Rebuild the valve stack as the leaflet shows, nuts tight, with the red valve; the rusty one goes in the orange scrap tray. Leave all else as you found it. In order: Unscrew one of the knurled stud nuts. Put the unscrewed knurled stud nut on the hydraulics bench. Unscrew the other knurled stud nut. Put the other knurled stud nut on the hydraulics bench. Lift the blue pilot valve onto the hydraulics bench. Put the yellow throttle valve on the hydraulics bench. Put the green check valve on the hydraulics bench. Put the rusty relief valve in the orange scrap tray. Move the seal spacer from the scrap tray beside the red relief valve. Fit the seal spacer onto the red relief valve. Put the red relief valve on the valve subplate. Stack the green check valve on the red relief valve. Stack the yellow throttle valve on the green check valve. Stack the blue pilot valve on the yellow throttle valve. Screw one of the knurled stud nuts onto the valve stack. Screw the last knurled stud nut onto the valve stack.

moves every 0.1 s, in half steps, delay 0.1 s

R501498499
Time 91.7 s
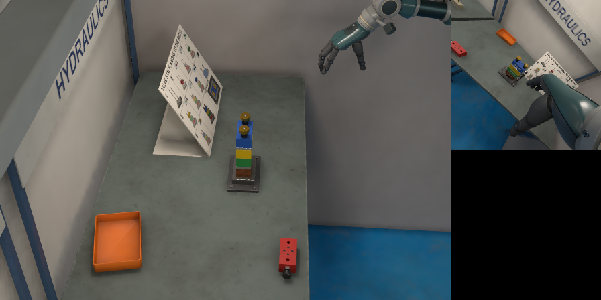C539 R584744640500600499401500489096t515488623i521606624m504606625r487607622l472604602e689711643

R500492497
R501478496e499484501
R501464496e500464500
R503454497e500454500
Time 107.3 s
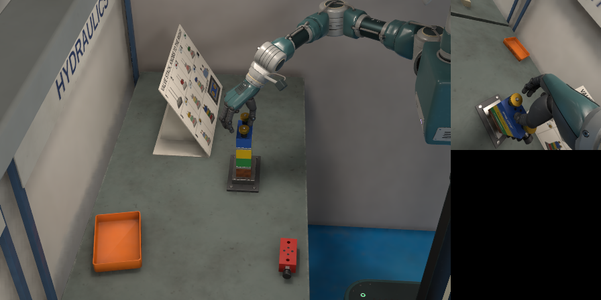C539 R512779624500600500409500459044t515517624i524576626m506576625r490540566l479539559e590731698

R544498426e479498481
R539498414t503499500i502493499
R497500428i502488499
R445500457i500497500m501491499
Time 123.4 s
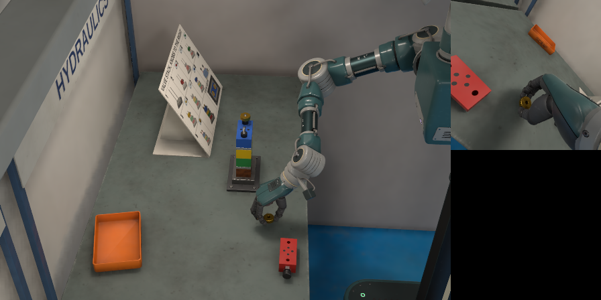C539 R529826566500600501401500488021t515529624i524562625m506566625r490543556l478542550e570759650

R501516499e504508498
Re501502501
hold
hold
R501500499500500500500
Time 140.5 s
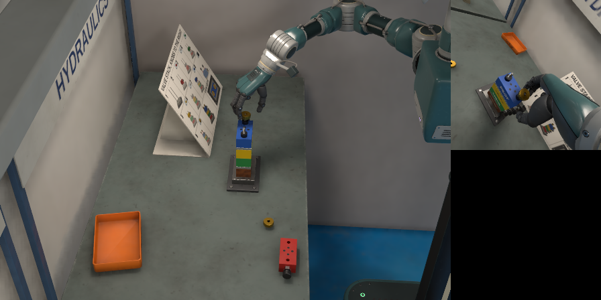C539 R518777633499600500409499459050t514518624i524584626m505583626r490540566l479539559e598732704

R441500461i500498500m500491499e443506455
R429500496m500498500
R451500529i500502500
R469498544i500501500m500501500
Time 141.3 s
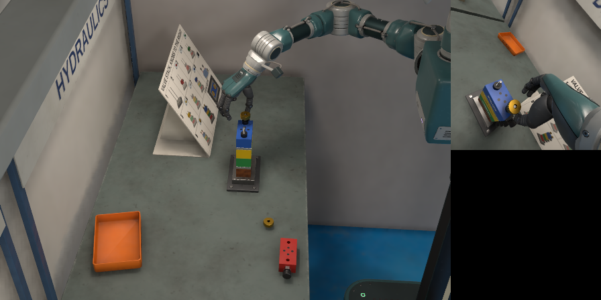C539 R509778637500600500409500459044t514517624i524576625m506576625r490540566l479539559e597733703

R559496464t501499500
R541498432
R534504423i501490500e476500484
R492504437t501499500i500489499
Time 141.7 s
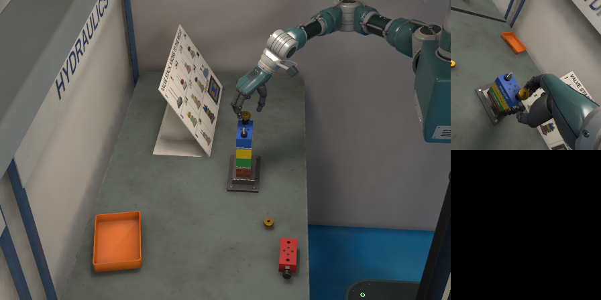C539 R518777634498600500408499460051t514518624i523584626m505582626r490540566l479539559e599733704

R441500461i500497500m501492499
R429500496i500501500m500498500
R449500527
R469498544m500501500
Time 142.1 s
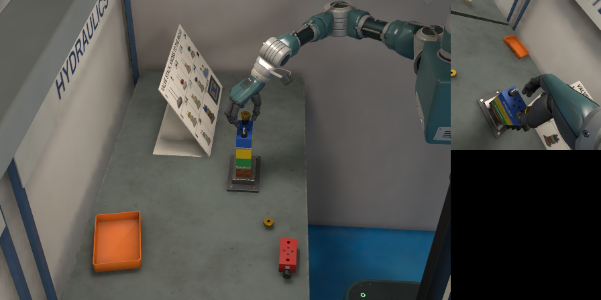C539 R510778626500600500409500459045t517516624i523575625m506575625r490540566l479539559e590733697

R477498544t494504500
R507500525t490509500
R544500496t493513499
R549498484t497508499
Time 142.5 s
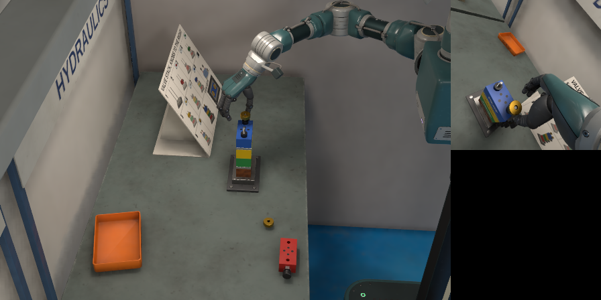C539 R509778633500600500409500459045t514516624i523576625m507576625r490540566l479539559e593733700

R528496490t500502500
Rt502498500
Rt503497501
hold
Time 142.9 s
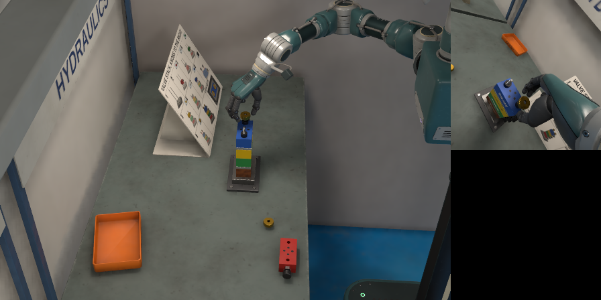C539 R513778631499600500409500459042t513520624i523576625m507576625r490540566l479539559e595733701

hold
Rt500506500i500495500m500495500
hold
R501500499t500506500i500495500m500495500
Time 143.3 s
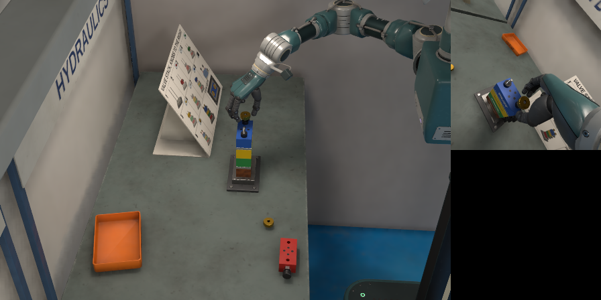C539 R513778632500600500409500459038t515520625i523573625m507574625r490540566l479539559e595733701

Rt500505500i500495500m500495500
Rt500505500i500496500m500495500
Rt500505500i500495500m500495500
Rt500501500i500495500m500495500
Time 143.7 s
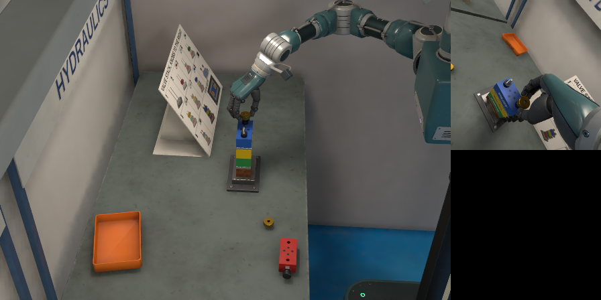C539 R513778632500600500409500459026t515526625i523568625m507567625r490540566l479539559e595734701

Ri501500500m500495500
Rt501509498i500497499m500497499
Rt502518495i499494498m499495497r500500497l500500498
Rt501518495l501500497
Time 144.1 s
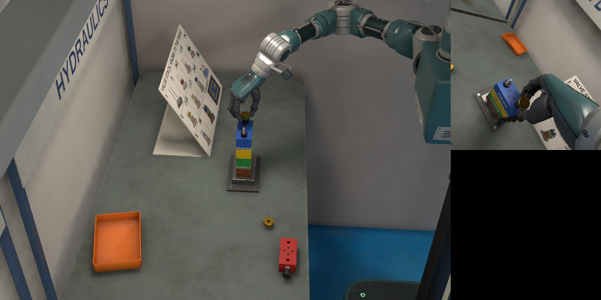C539 R513778632500600500409500459024t515527625i524566625m507565626r490540566l479539559e595734701

Ri499493498m500494497r500500497
Ri499492498m500493498r500500497l501501497
R501498496
Rt501517495r500500497l500500498
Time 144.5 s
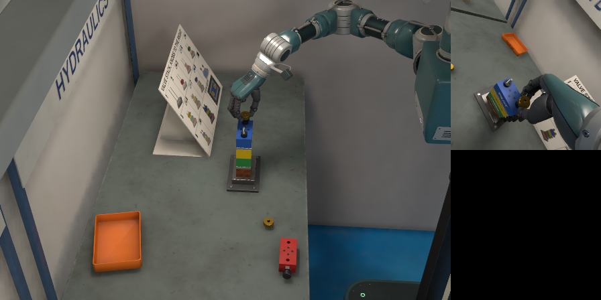C539 R513778632500600500409500459022t515528624i524566625m506565625r490540561l479540555e595734701

Rm500493497r500501497l500500498
Rl500500498
Rt502518495i499492498m500492497r500501498l500501498
R503496497r500501498
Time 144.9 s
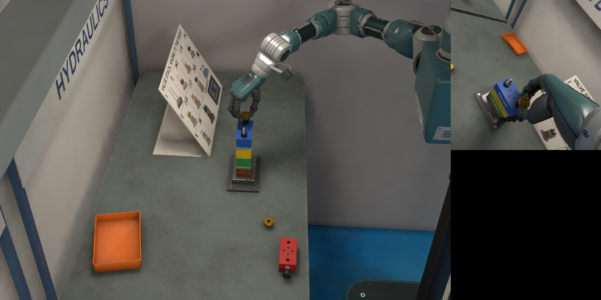C539 R513778632500600500409500459022t515528624i524565625m506565625r490541558l479540553e595734701

R503492497t502519494l500501499
R503490497i498491498r500501499l500501499
Rt502520494
R503488497i498491497m500491496r499501499
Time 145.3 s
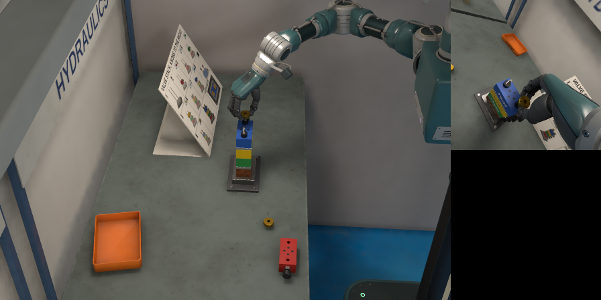C539 R513777632500600500409500459022t515529624i524566626m506565625r490542557l478541551e595733701

R503478497e500484503
R502460494t502520494i499490497
R502444489t502521493
R499444467
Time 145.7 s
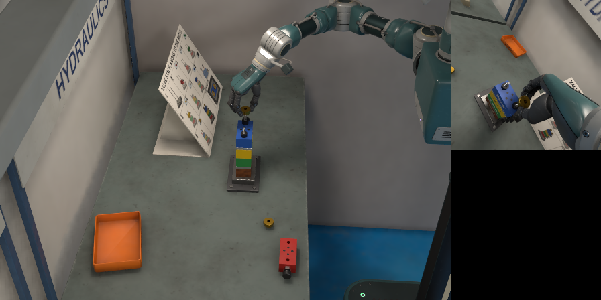C539 R513772631500600500409500459022t515529624i524565625m506565625r490542556l478541551e594731701

R498460436500502500500i498490497m499490496
R496480408
R496496393500504500500
R496514390500506500500
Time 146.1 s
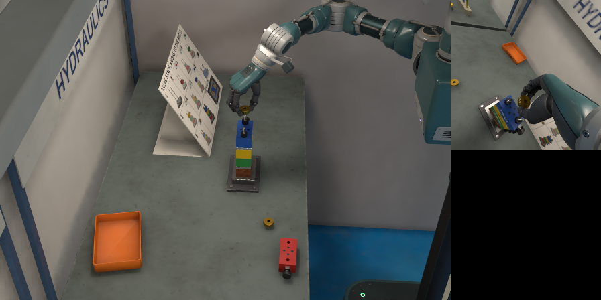C539 R512765618500600500409500460021t515529624i524566625m505565625r490542556l478541551e587728695

R498536394e446512434
R498556402501504501500e453520435
R499568411501504501500e461530436
R499574414500504500500e466542435
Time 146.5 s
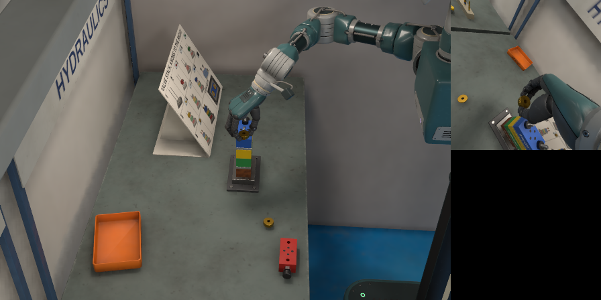C539 R511775595500600501407500463021t515529624i524566625m505565625r490542556l478541551e573732678

R498576415499504501500e469544430
R496576414499506501500e473544428
R496574414e475542422
R499574414500504500500e481542422
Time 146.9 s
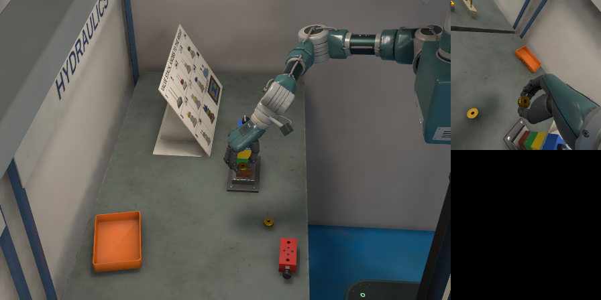C539 R510789580500600500406500466021t515529624i524566625m505565625r490542556l478541551e569738667

R499576414501504501500e485542417
R498574415500504503500e490542414
R498576415499504501500e496544411
R498572426500504500500e502540419
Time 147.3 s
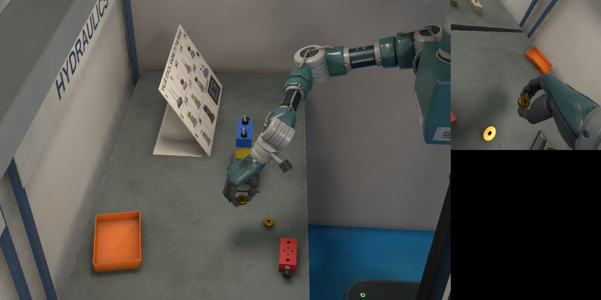C539 R509804563500600500405500468021t515529624i524566625m505565625r490542556l478541551e565747650

R499568443500504500500e506536433
R499566467e509534454
R501570487e514536472
R501566499t501520493m501490496e513534479
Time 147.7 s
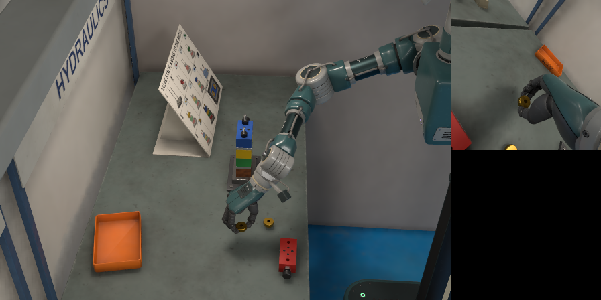C539 R509819552500600500404500470021t515529624i524566625m505565625r490542556l478541551e566754636

R503550500e512524489
R503530500
R503512500
hold
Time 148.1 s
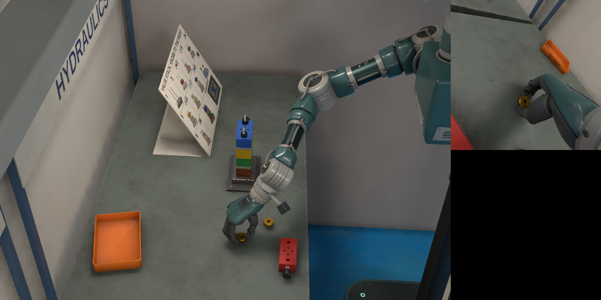C539 R509828552500600500404500470021t515529624i524565625m507565625r490542556l478541551e568760634

hold
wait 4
Rt500511497i499495498m500495498
R501500499t501500500i500499500m500499500
Rt500499500i500501500m500501500
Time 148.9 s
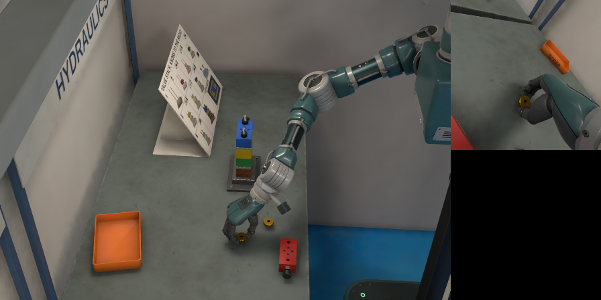C539 R509828552500600500404500470022t515528624i524566625m507565625r490542556l478541551e568760634

Rt500499500i500502500m500502500
R503498500t500499500i500503500m500503500
R503496500t500498500i500503500m500503500
R501484499t500491500i500508500m500508500r500500503l500499501
R501470501m500508500r500499504l501498505
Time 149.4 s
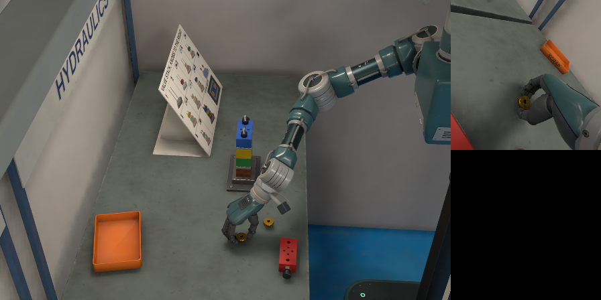C539 R509827552500600500404500470032t515523624i524571625m507571625r490542557l478541551e568759634

R502446507499502501500r501497504l500499504
R503428518496502499500r500499505l500499503
R504416544489506498500r500499505l500500502e491466567
R504416571484510497500r500500504e500468596
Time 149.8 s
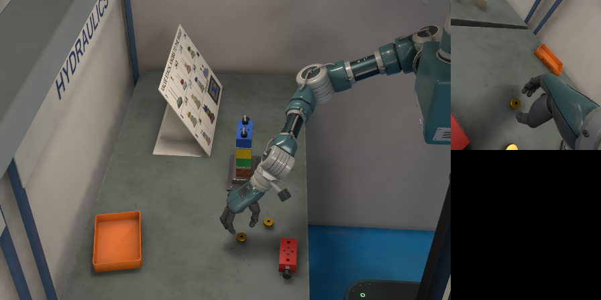C539 R509816555500600498404499472044t515517624i524576625m507576625r490540562l478540556e567756638

R507414586479512497500l501500502e509472607
R508414587477512496500r500500501e519474608
R507414586477512496500r500500501l500500502e526472603
R505416585480512496500l500500502
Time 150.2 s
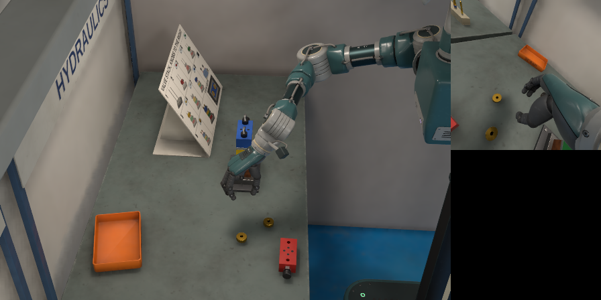C539 R510796574501598481402497481044t515517624i524576625m507576625r490540566l478539558e570748664

R505414585480512496500
R507416586478512494500
R507416586477512496500
R508418585477512496500
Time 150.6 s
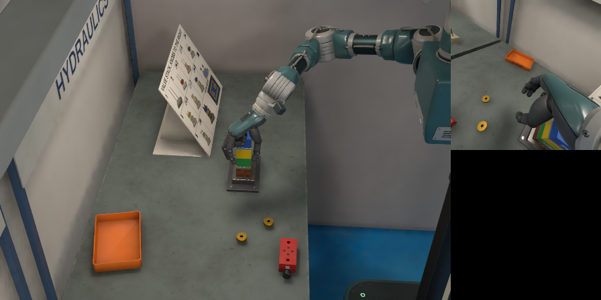C539 R511779591501594466401498490044t515517624i524576625m507576625r490540566l478539560e578743682

R508424587479512497500e553470573
R507438592479512497500
R506466602479512497500
R508496603479510497500
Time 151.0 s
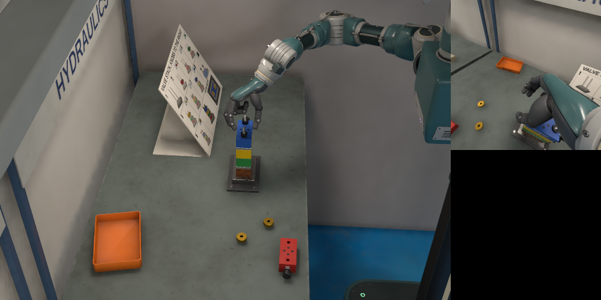C539 R512767607500588453400498498044t515517624i524576625m507576625r490540566l478539560e587739693

R507512589482510500500
R505516566486508501500
R505510534
hold
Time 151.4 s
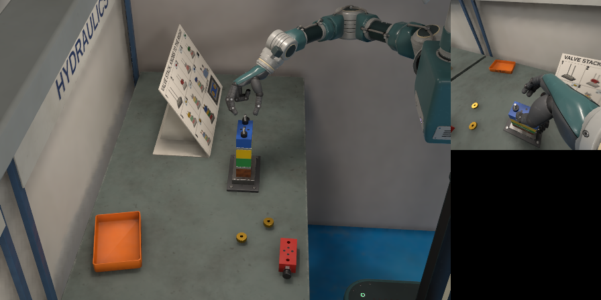C539 R513769624497582443400499504044t515517624i524576625m507576625r490540566l478539560e601741704

hold
R501500496
hold
hold
Rt500499500i500502501
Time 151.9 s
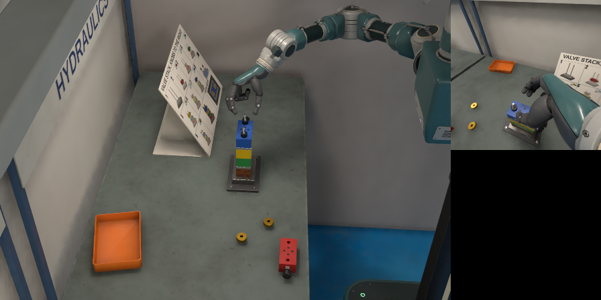C539 R513769625497582443400499504044t515517624i524576625m507576625r490540566l478539560e603741705

Rt500493501i499509502m500505501r500499505l501499501
Rt500483501i498519501m499515501r499501525l502497513
Rt500476500i497521500m498523501r497527550l499509538
Rt500478497i498519497m498523499r497561547l493541546
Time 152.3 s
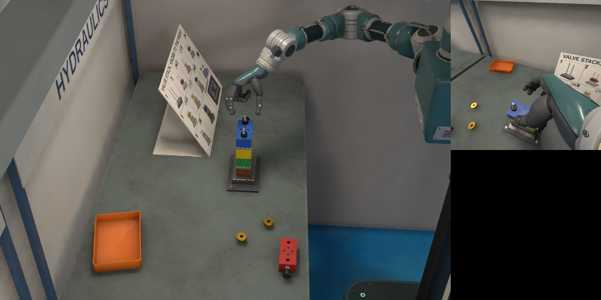C539 R513769625497582443400499504077t515501625i522595627m506591627r489543596l480536578e603741705

Rm498515499r499560526l491562528
Rt500494499m499507499r500534505l495552503
Rr500514498l499525494
Ri500501500r500507499l500510495
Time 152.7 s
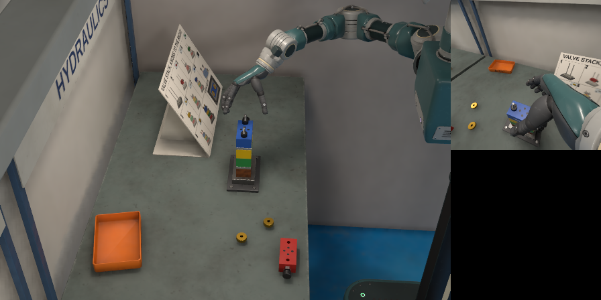C539 R513769625497582443400499504096t515488623i521605624m504606625r488600623l472598605e603741705

Rl500504498
Rl500502499
R503510497t500510502i500491502m500496500r500495500l500496502
R503536497t500516502i500488501m500490500r500489500l501491505
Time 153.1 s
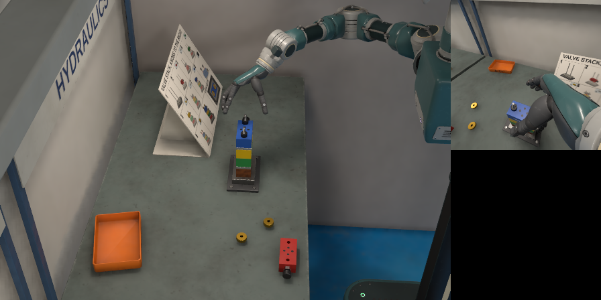C539 R513769625497582443400499504096t515488623i521606624m504606625r488606622l472603603e603741705

R500562497t500516501i500489500m500488500r500488500e504516498
R501574499t500512500i500490500m500488500r500489500l500492503
R501570499t500504500i500495500m500488500r500490500l500495502
R503556497500500500500t500503500i500495500m500495500r500495500l500496501
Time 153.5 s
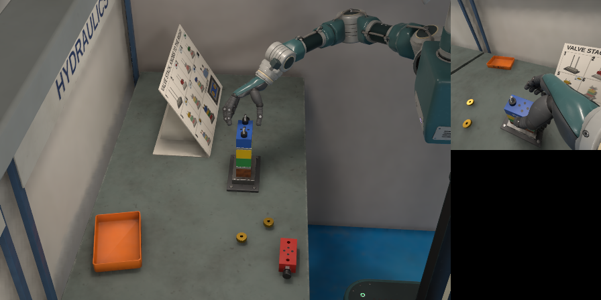C539 R512781625497582443400499504069t515506624i521590626m504591625r488591622l473590609e603744704

R503536497i500501500m500499500r500496500
R503516497t500509500i500498500m500501500
Rt501500500i500499500m500499500r500499500
R501498499t500504500i500497500m500498500
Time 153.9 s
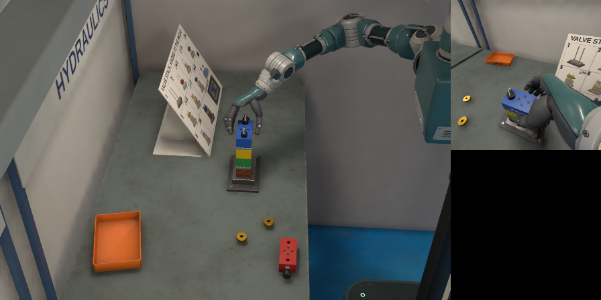C539 R512788624497582443400499504061t515512625i521588625m504588625r488586622l473587609e604747704

Rt500497500m500497500
Rm500498500
Rt500497500
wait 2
Rt500504500i500496500m500495500r500496500l500496500
R501500499500500497500i500495500r500495500
Rt500504500i500495500m500495500r500495500l500496500
